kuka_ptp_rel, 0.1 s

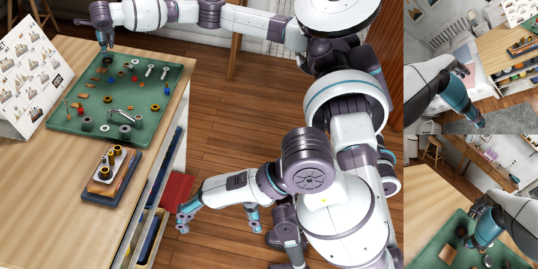R joints 116 32 -78 56 45 -107 106, 952 -401 916, 0 0 -100, 3 -100 0, 56, tips 21 20 153, 33 96 154, 9 96 154. L joints 15 78 72 104 87 -108 3, 451 679 1229, 1 0 -100, -100 0 -1, 119, tips 21 14 152, 30 -130 154, 6 -130 154. Torso joints 350. Camera 505 1171 1927, 0 -73 -68, -100 -6 6

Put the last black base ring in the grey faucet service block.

R: PTP_REL {A1 -0.12, A2 -0.14, A3 0.00, A4 -0.26, A5 -0.08, A6 0.19, A7 -0.02}
